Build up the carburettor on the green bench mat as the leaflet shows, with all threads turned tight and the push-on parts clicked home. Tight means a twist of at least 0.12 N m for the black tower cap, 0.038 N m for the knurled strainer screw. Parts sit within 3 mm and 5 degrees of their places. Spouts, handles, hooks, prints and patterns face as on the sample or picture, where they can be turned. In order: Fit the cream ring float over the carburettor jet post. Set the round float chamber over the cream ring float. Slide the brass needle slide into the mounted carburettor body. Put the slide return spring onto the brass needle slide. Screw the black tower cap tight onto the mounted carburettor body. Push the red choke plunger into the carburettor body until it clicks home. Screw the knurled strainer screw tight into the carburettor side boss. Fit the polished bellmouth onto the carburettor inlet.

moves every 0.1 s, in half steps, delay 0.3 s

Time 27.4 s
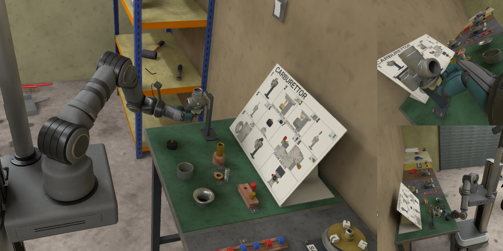C534 R518697560587518545545506411001t509530603i513550604m505538553e454632510

Rt504500501i500497500m500500501
R503490497496500496500t504499501m500499502
R503498497490500493500m500499503
R503506497489500492500i501497499m500499504
R501510499t504500501
R501510499494500497500i500499500m500500503
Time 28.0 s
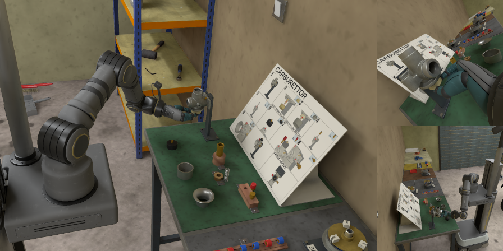C534 R518697560587518545545506411002t509529603i513551605m505537554e454632510

Rt501500500m500500503
hold
Rt500498500i500502500m500500502
Ri499504500m500500502
hold
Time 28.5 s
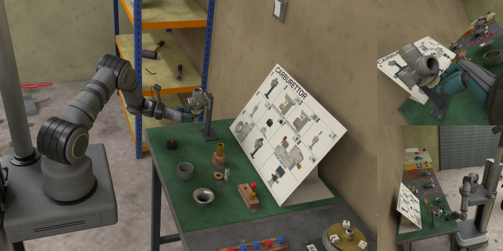C534 R518698560588517544545500411002t513529604i513549605m505537559e454635511

Rm500500502
Rt500498501i500503501m500500502
Rt500490502i500511502m499500509
Rt500481502i502521502m498511528
Rt500470499i504529499m499535540
Rt501474499i505522499m500546535
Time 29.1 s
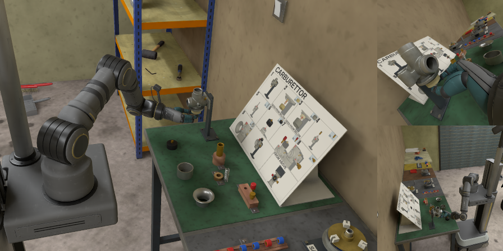C534 R518699560588517544545500411006t512527604i513553605m505537562e454635511

Rt501482498i505515498m501539518
Rt500490498i504508498m502522503
Rt500494498i503505498m501513499
hold
hold
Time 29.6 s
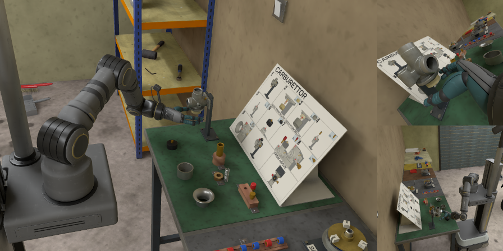C534 R518699560588517544545500411072t513496605i517584606m504577606e454635511

Ri500504499
hold
hold
hold
hold
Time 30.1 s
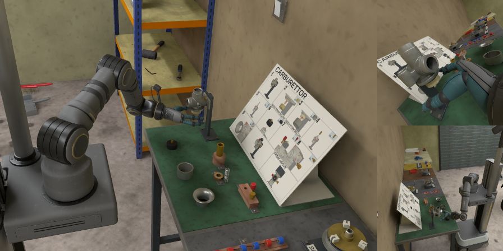C534 R518699560588517544545500411081t513490603i520586605m505589605e454635511

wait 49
R487502490500504503500
R470506479499510504500
R454510455499518510500
R447514434499526513500t500508502i500497501m500497500
R446514409499532516500i500495501m500495500
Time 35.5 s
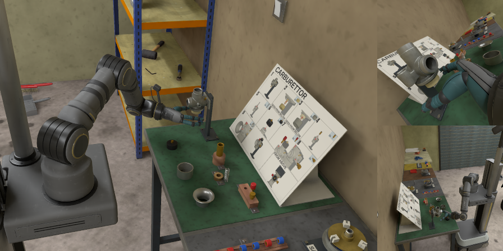C534 R517699559588518543544500410081t513490603i520589604m505589605e453635511

R450514393497534517500t500508501m500495500
R457512380497534517500i500497500m500495500
R464510376496532516500i500500499m500495500
R471512372496532516500i500502498e522462469
R478512373497534517500i501503498
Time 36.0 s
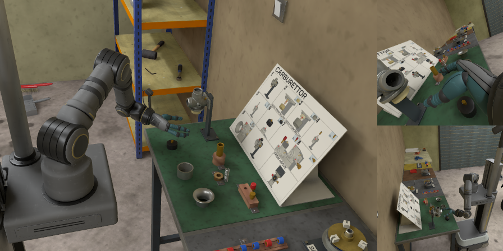C534 R506702543593527526526502404073t513497605i520581607m505585605e452630510

R487518379497536517500i501503498
R493524390497536517500i501505498
R500530411497534517500i500502498
R503532436499530516500i500501499
R507524465499520510500i500502498
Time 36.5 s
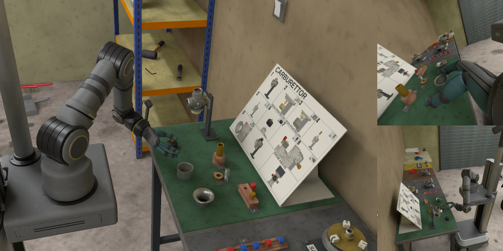C534 R500706516592538504503502400069t513498604i520579607m505581605e456622503

R504514484i500500499
R503504494500504503500
hold
hold
R511512497
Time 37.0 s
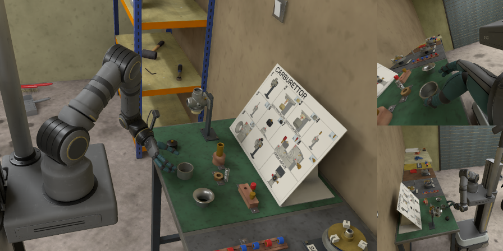C534 R501711506589545489487500401070t513498604i520581605m505581605e461623501

R523524497
R534534494
R534536494
R531532494
R524528495500498500500t500505500i500497500m500497500
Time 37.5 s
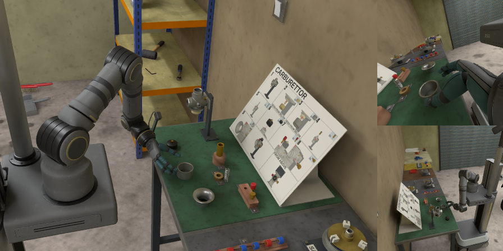C534 R503713505588546488486500401069t513498604i520580605m505581605e462624501

R520520497t500507500i500495500m500495500
R513514496m500495500
R508506497t500506500i500495500m500495500
Rt500506500i500495500m500495500
Rt500506500i500495500m500495500
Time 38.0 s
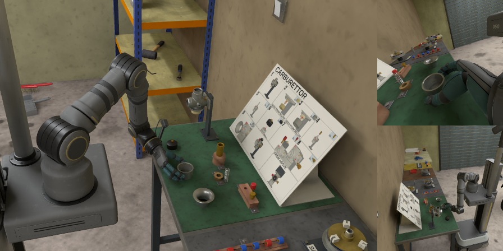C534 R508719505588546488487500401061t513503604i520577605m505577605e465630503

Rt500506500i500495500m500495500
Rt499500500i500499500m501500500
Rt500515499i500493500m500494499
Rt502530494i499486499m500486497
Rt504541487i498480497m499480495
R501490499i498479497
R501482499t504540486i498477496m499478494
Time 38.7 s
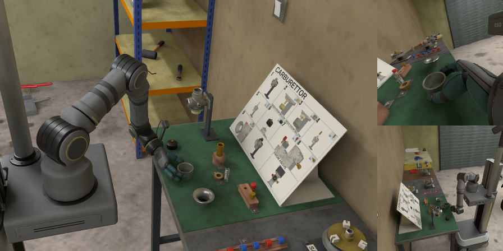C534 R509720504588546489487500401050t513508604i520571605m506572605e465631503

R500482497
R500488497
hold
hold
hold
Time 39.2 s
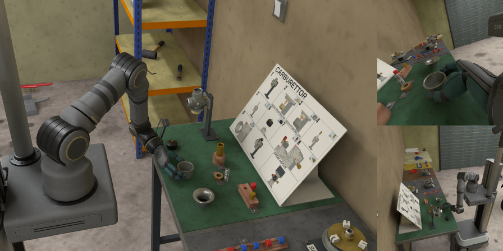C534 R509718504588546489487500401047t513511605i519571605m505571605e465629502

R502488507499492499500
R500476517499484499500
R505466541499476499500
R508464564500472500500
R514466592500470500500
R517470609500470500500
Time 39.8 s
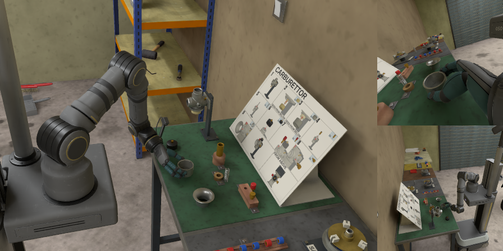C534 R509716505589545491491500400047t513511605i519571605m505571605e464628502

R520476620500472500500
R523480623500476500500
R525484624500478500500
R526486623500480500500
R523486620500482500500
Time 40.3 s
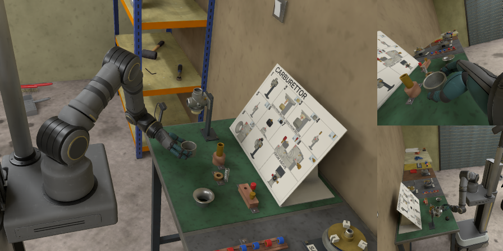C534 R512710524589545509511499401047t513511605i519571605m505571605e460626504

R520486609500484500500
R514486592500488500500
R510488571501490499500
R506492542
hold
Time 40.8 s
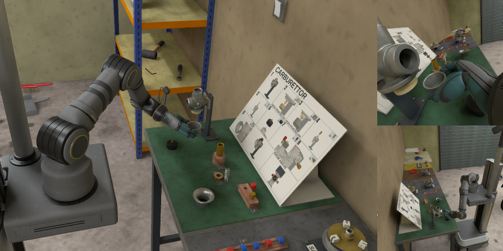C534 R516707551587545521524499403047t513511605i519571605m505571605e457635510

R501498504
hold
hold
hold
hold
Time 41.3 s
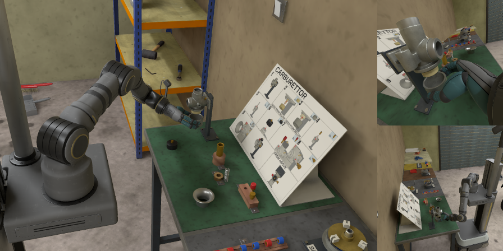C534 R518705560586545525528499404047t513511605i519571605m505571605e456640512

R500498497
R500494497
R499490499
R500484500t502540486m500479495
R501476499
R501470499e506482491
R500466497
R500464497
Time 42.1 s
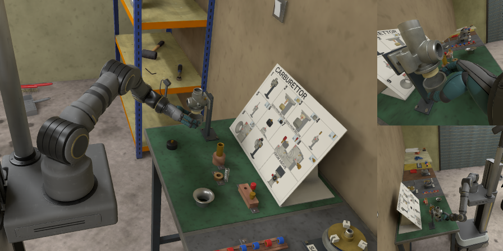C534 R517704560586545525528499404047t513511605i519571605m505571605e456639512

R501468499
R501474499
R501480499t506540486i499478496m499478494
R501482499
R501484499
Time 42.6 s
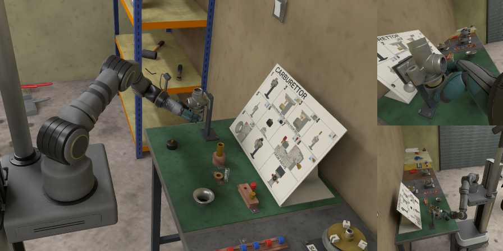C534 R517698560586545525528499404047t511511604i520570605m505571605e456635510

R501484499
R500482497
R500480497
hold
hold
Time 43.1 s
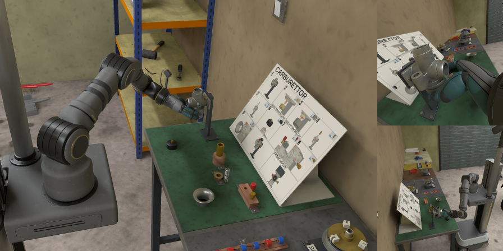C534 R518695560586545525528499404047t511511604i520570605m504571605e456633510

hold
hold
R497488497
R497490497
R497494497
R497500497
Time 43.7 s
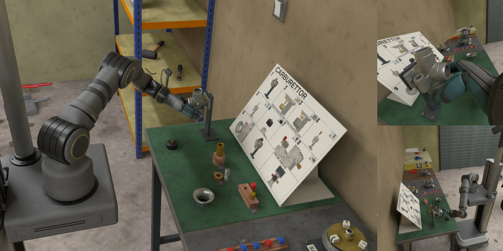C534 R518694560586545525528500404047t508512604i519571605m503571605e456632509

R497504497
R497506497
R497506497
Rt506540486m500479494
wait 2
Rt502522496i499489499m500489498
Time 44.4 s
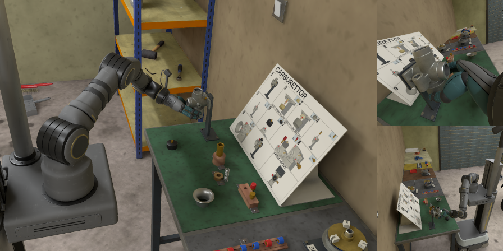C534 R518695560586544525528499404047t510511605i520570605m505571605e456633510

R500502497499500501500t499500500i499500500m500500501
Rt500499500i500501500m500501500
Rt500499500i500501500m500501500
Rt500499500i500502500m500502500
Rt500498500i500502500m500502500
Rt501490499i499509500m500509500
Rt501489499i499510500m500510500
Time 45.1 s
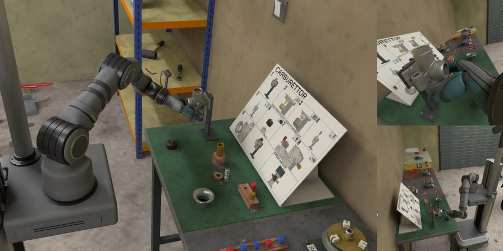C534 R517695560586545525528499404052t511508605i521573605m505573606e456633510

Rt501492500i499506500m500507500
Rt501498500i500500499m500501499
Ri500497500m500497500
Ri500497500m500496500
hold
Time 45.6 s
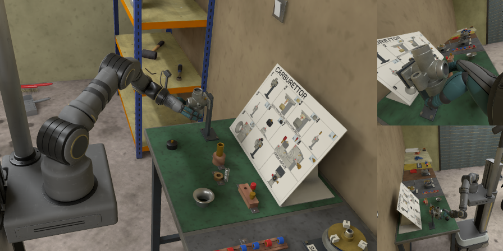C534 R517695560586545525528499404070t512499604i520581605m505582605e456633510

R497500497
R480502492
R460506486
R445510480506506503500
R440512475510514507500t500504500i500498500m500498500
R449508467519524512500t500510500i500492500m500492500
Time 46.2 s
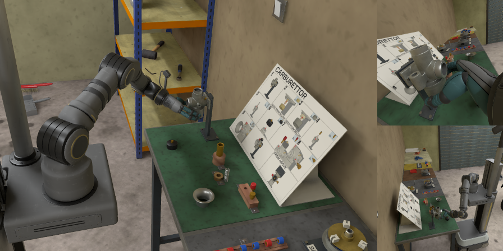C534 R516696560586545525528499404066t512500604i520579605m505579606e456633510

R461506460523532517500t500513500i500489500m500488500
R477500452527536518500t500513500i500489500m500488500
R485500449529536519500t500504500i500499500m500498499
R492496451529536519500t501516498i499493499m500493498
R498496451527536521500t500502500i500496500m500497500
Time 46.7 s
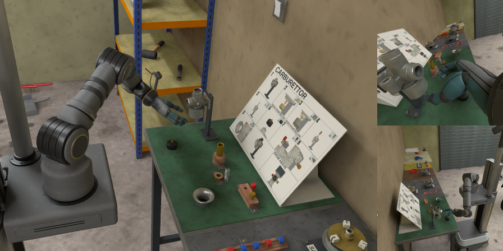C534 R505698553586549518515511402048t512509604i520570606m505570606e454629508

R504496453527538521500t501508499i500494499m500494499
R509494456527538521500t502519495i499488498m500488497
R514494460529538519500t500497500i500499500m500500501
R518492464529536519500t499493501m500503501
R521492467529536519500i501506501
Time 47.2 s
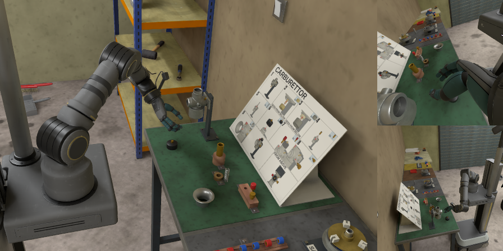C534 R504698543581558507486531406030t513520604i520563605m505562605e458622502

R525492468529536519500
R528492471529536519500
R531492474527536518500
R531492477526536519500
R534492480527536521500
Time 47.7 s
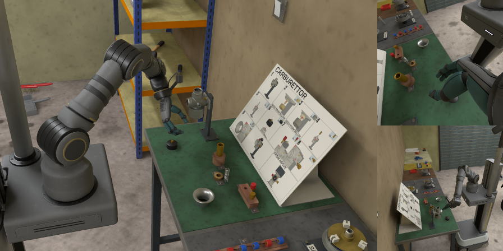C534 R507697536573568499458545421034t512516604i520563605m505563605e464617494

R535492481529536519500
R538494481529536519500
R538494484527536518500
R537496485529536519500
R538496487529536519500
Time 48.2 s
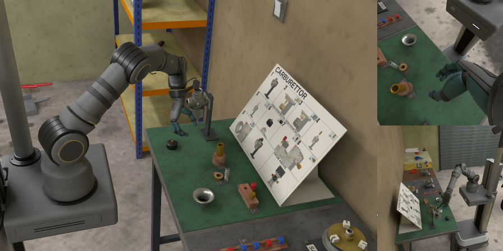C534 R513696531562578496433551446035t512516604i520563605m505563605e469615487

R538496487529536519500
R539496488529536519500
R539498488527536518500
R538500487527536518500
R537502488529536519500
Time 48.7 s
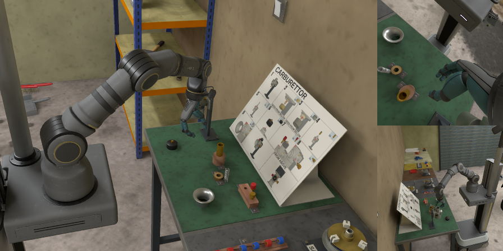C534 R521695529550587498416548476035t512516604i520563605m505563605e475617480

R535502490529536519500
R535502490530536518500
R534504488527536518500
R532504487529536519500
R532506487529536519500
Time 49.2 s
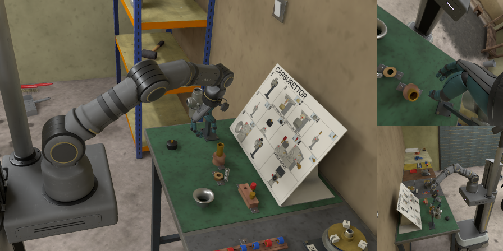C534 R528695527538592504408537508035t512516604i520563605m505563605e481621473

R531508485530536518500
R529510484527536518500
R527510484527536518500e520526450
R525512483529536519500e519526449
R522512483527534518500
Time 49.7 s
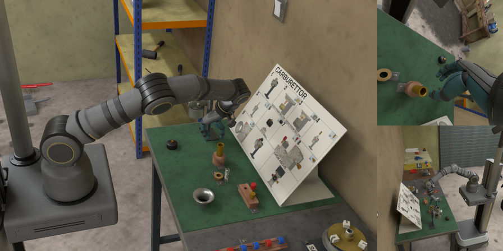C534 R534697525528595515410520539035t512516604i520563605m505563605e486625465

R515508487521524512500
hold
hold
R500500500500500500500
hold
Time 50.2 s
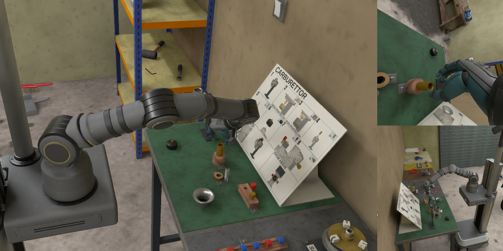C534 R539699522521594527420501561035t512516604i520563605m505563605e489630456

hold
hold
hold
R499498499
R497498500
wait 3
R503510500
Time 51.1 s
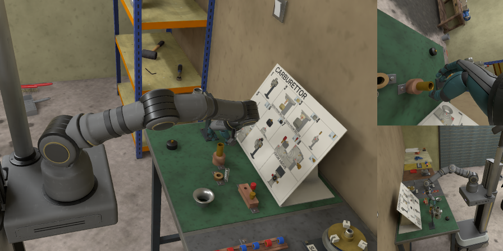C534 R539699522521594527421500561035t512516604i520563605m505563605e489630455

R504522501
R506530503
R504530504t501503500i500498500m500498500
R504524504t501508500i500492500m500492500
R503518503t500504500i500496500m500496500
Rt500505500
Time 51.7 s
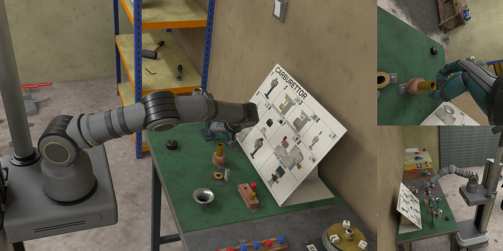C534 R539702523521594527421500561035t512516604i520563605m505563605e490632456

Rt499500500i500499500m500499500
Rt500503500i500496500m500496500
Rt500504500
Ri500495500m500495500
Rt501500500i500499500m501500500
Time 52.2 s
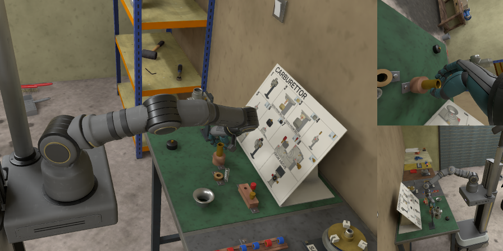C534 R540706523521594527421500561024t513522604i520558605m505559605e491634457

R500492500t501505498i499498499m500498499
R500484500t501510497i499496498m500496498
R501470499t501513496i499494498m499495498
R500460497m500495498
R500456497m500495498
R499462499
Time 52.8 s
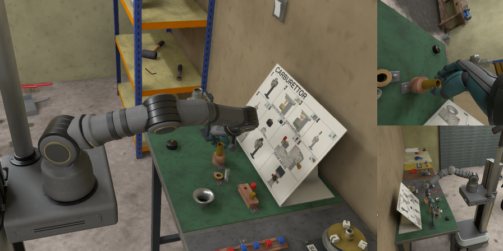C534 R540705523521594527421500561018t513524604i520555605m505555605e491634457

R500474500t500511497i499493498
R500486500
R500494500
hold
hold
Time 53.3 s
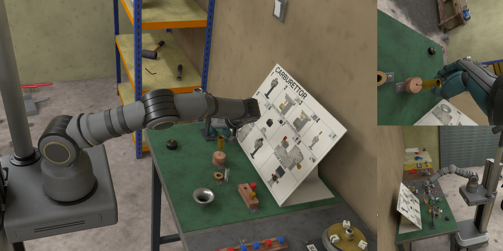C534 R540698523521594527421500561017t513525604i520555605m505554605e489630456

R497482503500504500500
R493462510500506503500
R486436520500508503500
R479418530500510503500
R472402543499510501500
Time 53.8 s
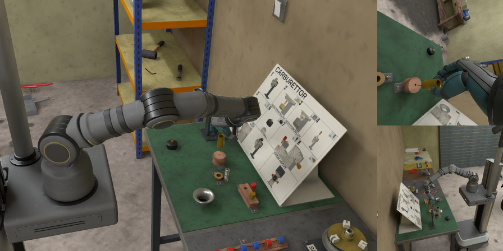C534 R540696523521594527421500562017t512525604i520555605m505554605e489630456

R467392551499510501500
R463390559499508501500
R461390560500508503500
R459394563500508503500
R457398567500510503500
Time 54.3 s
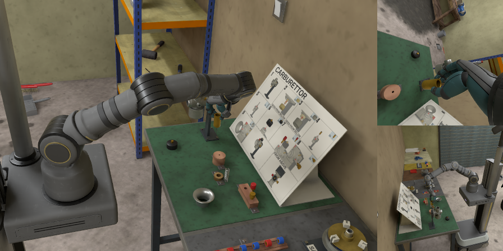C534 R535678531521594525426499567017t512525604i520555605m505554605e485621458

R456408571499510501500
R454420576500510503500
R459444574500510503500
R464468568500510503500
R474496558500508503500
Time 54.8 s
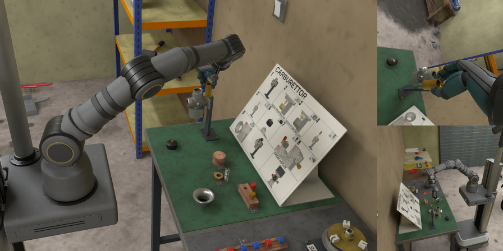C534 R526657545522595523430499572017t512525604i520555605m505554605e478614465

R480512547499506501500
R489516528
R495508514500502500500
hold
hold
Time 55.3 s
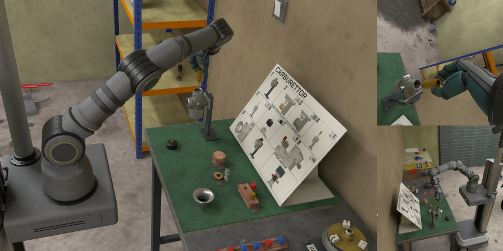C534 R519653559521596521435498576017t512525604i520555605m505554605e476614473

hold
R501500499503500500500
R501502499
R501508499
R501516499
R500528497
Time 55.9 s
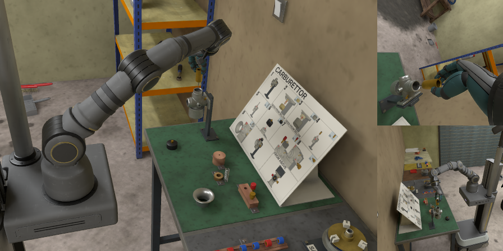C534 R519654560521595521435498576017t512525604i520555605m505554605e476614474

R500538497
R500544497
R501546499
R501546499
R501544499
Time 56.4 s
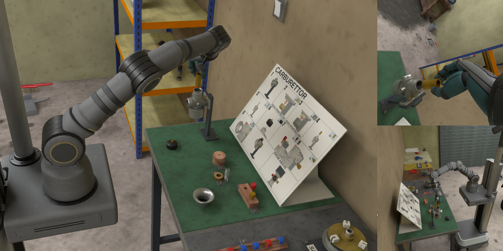C534 R519659560521595522435497576017t512525604i520555605m505554605e477614473

R500538497
R500528497
R500516497
hold
hold
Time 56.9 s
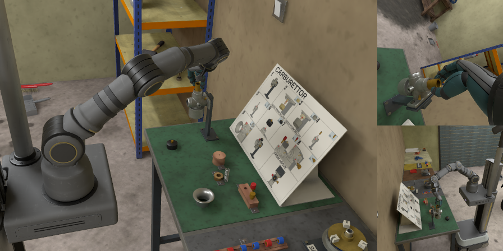C534 R519668560521595522435497576017t512525604i520555605m505554605e478616472

Rt502511497i499494499m499494498
hold
Rt502508498i500496499m500496498
Rt500503499i500498499m501499499
Rt499500500i500500499m501501500
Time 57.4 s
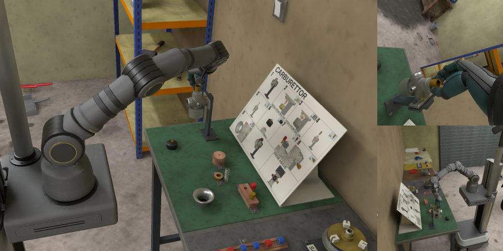C534 R519670560521595522435497576017t513525604i520554605m505554605e479616472

R501500499t499499500i500501500m500502500
Rt499498500i500502500m500502500
Rt500498500i500503500m500503500
Rt500496500i500503500m500504500
Rt500496500i500503500
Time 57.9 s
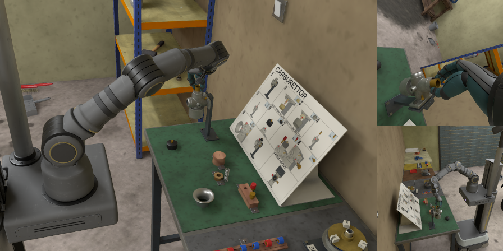C534 R519670560521595522435497576020t513523604i520556605m506556605e479616472

hold
R501492496i500502500m500502500
R503482489m500501501
R507474467499502499500
R513474440500506497500
